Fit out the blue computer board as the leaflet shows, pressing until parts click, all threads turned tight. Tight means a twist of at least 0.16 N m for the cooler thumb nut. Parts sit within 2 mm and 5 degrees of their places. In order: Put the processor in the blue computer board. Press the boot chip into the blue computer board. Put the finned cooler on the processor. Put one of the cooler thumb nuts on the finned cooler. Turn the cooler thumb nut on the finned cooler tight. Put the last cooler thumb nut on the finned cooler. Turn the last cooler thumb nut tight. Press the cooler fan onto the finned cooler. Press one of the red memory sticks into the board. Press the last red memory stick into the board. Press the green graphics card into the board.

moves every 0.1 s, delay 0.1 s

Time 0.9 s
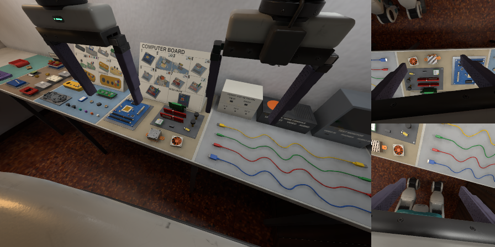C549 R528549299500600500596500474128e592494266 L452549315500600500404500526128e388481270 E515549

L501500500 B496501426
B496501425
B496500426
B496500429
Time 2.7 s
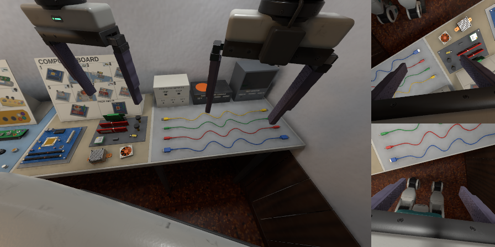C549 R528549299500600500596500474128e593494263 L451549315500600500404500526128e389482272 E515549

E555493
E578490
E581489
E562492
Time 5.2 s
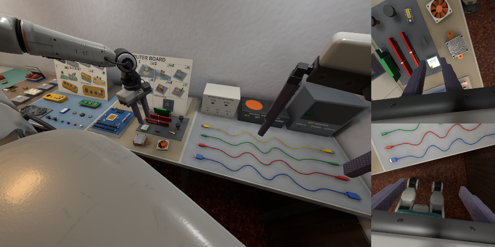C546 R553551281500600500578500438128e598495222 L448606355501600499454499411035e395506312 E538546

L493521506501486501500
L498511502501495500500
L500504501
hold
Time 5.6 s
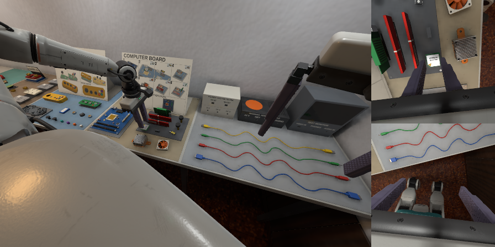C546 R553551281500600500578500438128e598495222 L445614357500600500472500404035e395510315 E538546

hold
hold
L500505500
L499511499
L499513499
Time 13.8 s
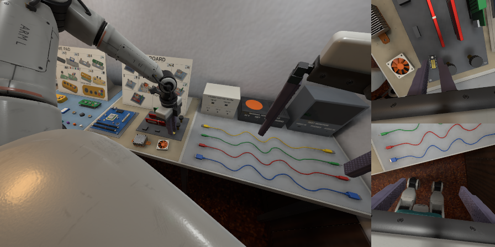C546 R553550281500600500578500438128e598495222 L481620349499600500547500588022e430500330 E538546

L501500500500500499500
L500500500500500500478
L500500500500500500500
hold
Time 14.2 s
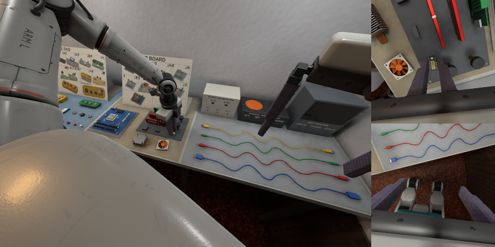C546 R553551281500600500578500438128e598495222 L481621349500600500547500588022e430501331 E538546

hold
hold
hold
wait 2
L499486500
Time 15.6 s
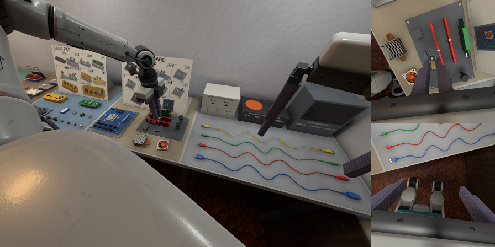C546 R553551281500600500578500438128e598495222 L462602359501600500542500591015e407500320 E538546

L452500524500496501500
L452500524501497501500
L452501523501497502500
L452501523500497502500
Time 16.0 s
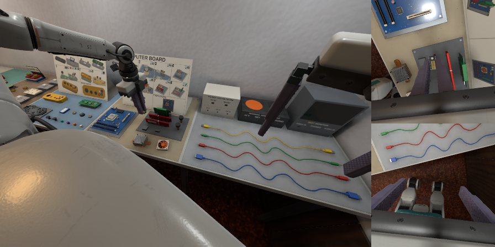C546 R553551281500600500578500438128e598495222 L441602369501600500538500593015e396507315 E538546

L452500524500497501500
L452501524500497501500
L453503523501497501500
L455510522501496501500
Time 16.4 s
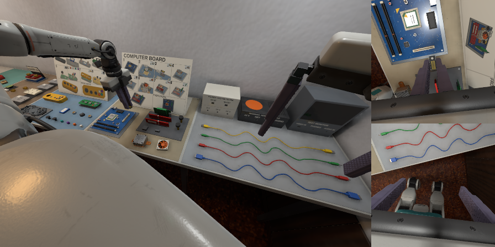C546 R553551281500600500578500438128e598495222 L421602379501600499533501594015e393512314 E538546

L459517521
L469524515500498501500
L481527510500498501500
L492521505
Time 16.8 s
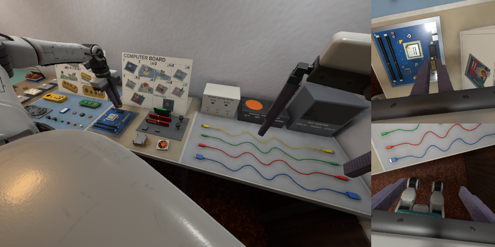C546 R553551281500600500578500438128e598495222 L404609387501600499529501596015e393521317 E538546

L498512502
hold
hold
L500500500
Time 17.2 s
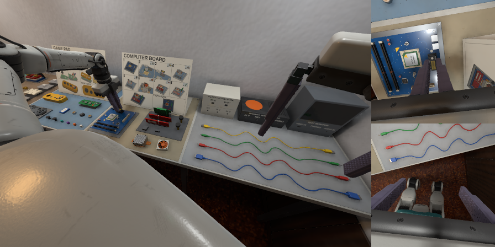C546 R553551281500600500578500438128e598495222 L401615389500600499528501596015e394524319 E538546

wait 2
L500502500
L500505499501500500500
L500506500
L501506500
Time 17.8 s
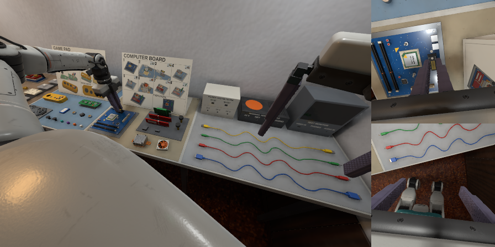C546 R553551281500600500578500438128e598495222 L401616389500600500528500596015e393524318 E538546

hold
L500501500
hold
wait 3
L500503500
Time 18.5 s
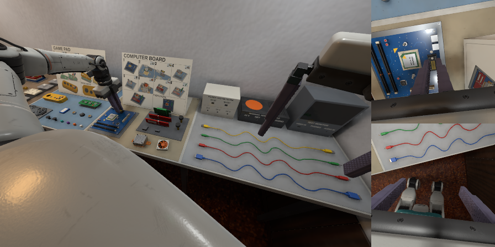C546 R553551281500600500578500438128e598495223 L401618389500600500528500596015e394525318 E538546

L500505500
L500507500
L500509500
L500512499
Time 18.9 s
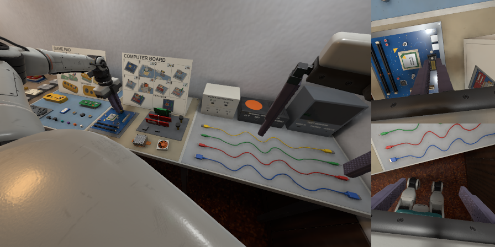C546 R552551281500600500578500438128e598495223 L401618389499600500529500596015e394525319 E538546

L500514499
L500516499
L499518499
L499521499
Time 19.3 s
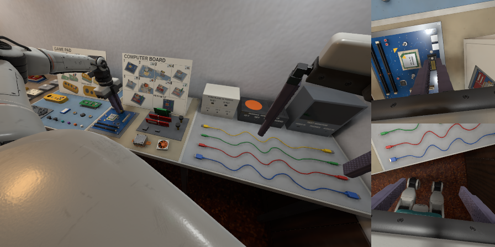C546 R552551281500600501578500438128e598495224 L401618390499600501528500596015e394525321 E538546

L500522499
L500524499
L500526499
L499504503500500500500
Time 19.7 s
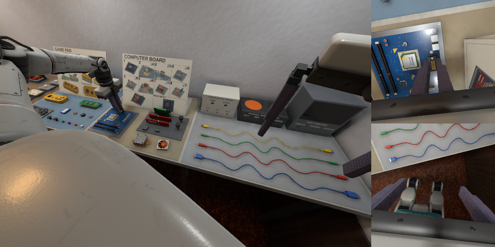C546 R552551281500600501578501438128e598495224 L401619390499600500529500596015e395525322 E538546

hold
R499500503 L500504503500500500500
hold
hold
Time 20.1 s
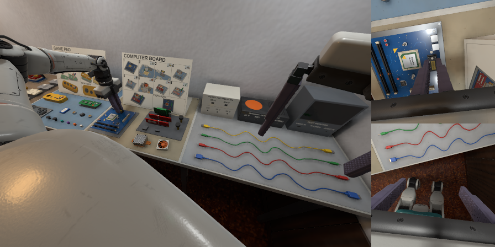C546 R553550281500600500578500438128e598495223 L401618389499600499529501596015e395524320 E538546

hold
L499503503501500500510
L499502502501500500509
hold
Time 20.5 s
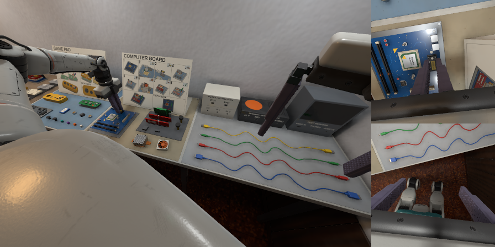C546 R553551281500600500579500438128e598495223 L401618389499600500528501596015e395524320 E538546

hold
hold
hold
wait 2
L501487499500500500505
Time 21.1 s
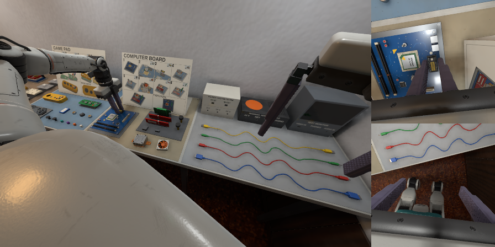C546 R553551281500600500578500438128e598495223 L401619389499600500528500596024e395524319 E538546

L504476497500499500517
L510476489e494482490
L514481482500499500500e496472488
L518483478500499500512
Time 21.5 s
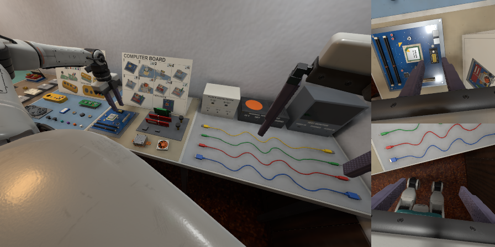C546 R553551281500600500578500438128e598495223 L404610386499600500528500596041e393521316 E538546

L523489471499498500500
L528495464499498500512
L530499461499498499500
L531500462499498499500
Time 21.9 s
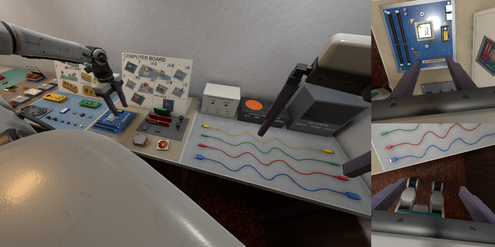C546 R553551281500600500578500438128e598495223 L415606373498600501525500597065e392507310 E538546

L531500462499498499500
R500500500 L531500462500498499500
L531500462
L532500462499498499500
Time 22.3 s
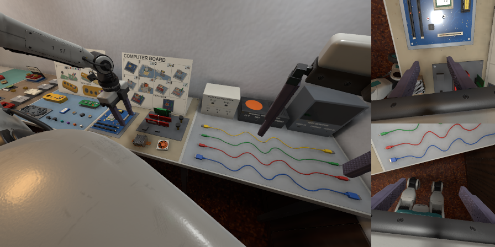C546 R553551281500600500578500438128e598495223 L428606356499600501522499598065e394496305 E538546

L531502463
L529503465499498500500
L524505471
L517508479499499499500
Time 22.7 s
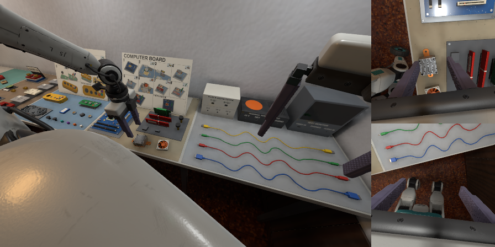C546 R553551281500600500578500438128e598495223 L441607340499600501519500598065e399489303 E538546

L509508490
L503506497
L500504500
hold
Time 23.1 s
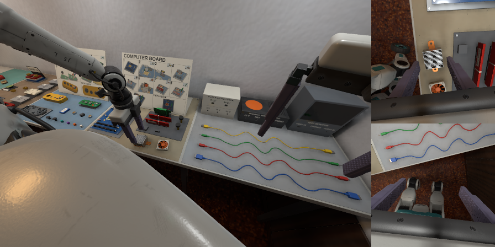C546 R553551281500600500579500438128e598495222 L444610336500600500518500598065e401489305 E538546

hold
L500501500
L500511500
L500521500
L500524500500499500500
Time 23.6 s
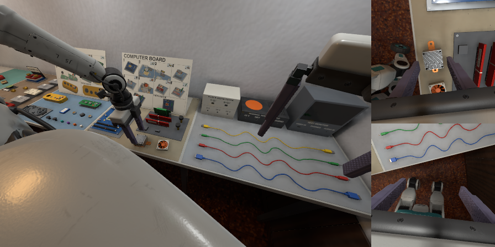C546 R553551281500600500578500438128e598495223 L444612336500600500519500598065e401490307 E538546

L500521500
L501512500
hold
hold
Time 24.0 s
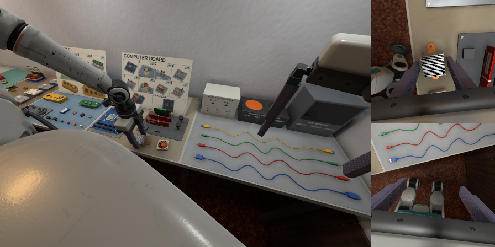C546 R553551281500600500578500438128e598495222 L444621336500600500518500598065e402495313 E538546

L500500500501500500460
L500500500500500500460
L500500500500500500460
L500500501500500500460
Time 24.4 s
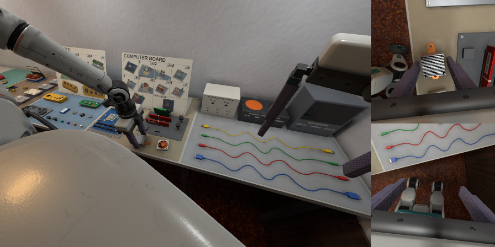C546 R553551281500600500578500438128e598495223 L444621336500600500518500598061e402495313 E538546

L500500500500500500490
L500500500500500500490
L500500500500500500490
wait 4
L499486501
